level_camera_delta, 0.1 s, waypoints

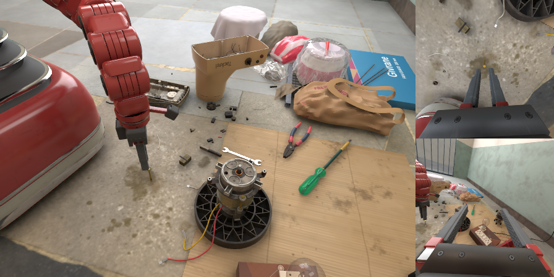R -111 183 0, 76 7 65, 65 -21 -73, 80. L -148 486 408, 0 100 0, 23 0 -97, 18. Camera 572, 2 70 71, 100 -2 0

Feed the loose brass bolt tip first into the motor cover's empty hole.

R500500500500500500500 L500510500500499500500
